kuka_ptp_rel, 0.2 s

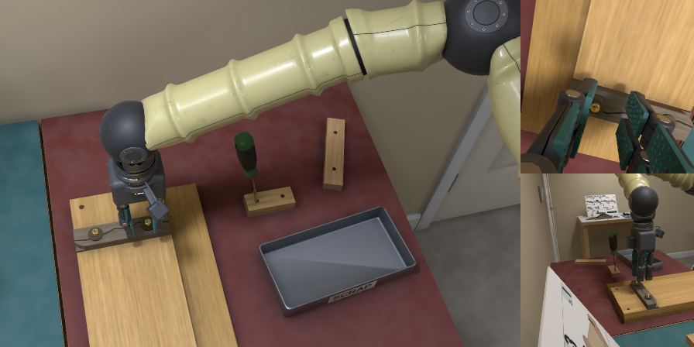R joints 110 16 57 87 -68 -65 -95, 803 28 100, 0 0 -100, 42 91 0, 32. Torso joints 662. Base. Camera 274 316 1099, 39 -41 -82, -64 -77 8

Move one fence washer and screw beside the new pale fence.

PTP_REL {A1 -0.50, A2 0.64, A3 -0.69, A4 0.98, A5 -0.61, A6 1.54, A7 0.08}
